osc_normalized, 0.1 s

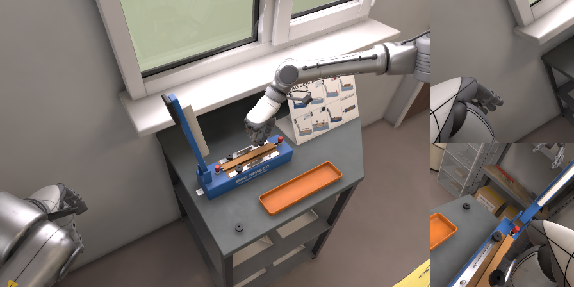R 627 -178 837, 0 -1 -100, -6 100 -1, 11, tips 15 30 134, 17 66 135, 7 48 70, -11 46 62. L 562 366 971, -1 -9 -100, -100 6 0, 104, tips 9 10 133, 25 -112 135, 6 -113 135, -11 -113 131. Base. Camera 152 238 1506, 60 -32 -73, -52 -85 -5

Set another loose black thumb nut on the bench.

[-0.111, 0.087, -0.045, -0.004, -0.002, -0.044, 1.00, 0.000, 0.000, 0.000, 0.000, 0.000, 0.000, 0.000, 0.000, 0.000, 0.000, 0.000, 0.000, 0.000, 0.000, 0.000, 0.000, 0.000, 0.000, -1.00, 0.000, 0.000, 0.000, 0.000, 0.000, 0.000, 0.000, 0.000, 0.000, 0.000, 0.000, 0.000, 0.000, 0.000, 0.000]
